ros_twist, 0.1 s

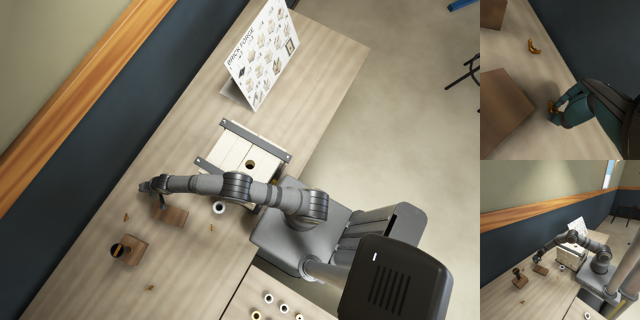R 615 223 13, 0 0 -100, 93 36 0, 6, tips 13 25 104, 13 50 105, 6 37 56. Base. Camera 197 219 1243, 14 -23 -96, -86 -51 0

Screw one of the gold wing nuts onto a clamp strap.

twist: {linear: {x: 0.019, y: -0.012, z: 0.110}, angular: {x: 0.00, y: 0.00, z: -0.26}}
gripper: {position: 0.000}
thumb: {thumb_x: 0.000, thumb_y: 0.000, thumb_z: 0.000}
index: {index_x: 0.000, index_y: 0.000, index_z: 0.000}
middle: {middle_x: 0.000, middle_y: 0.000, middle_z: 0.000}
cmd_vel: {linear: {x: 0.000, y: 0.000}, angular: {z: 0.00}}
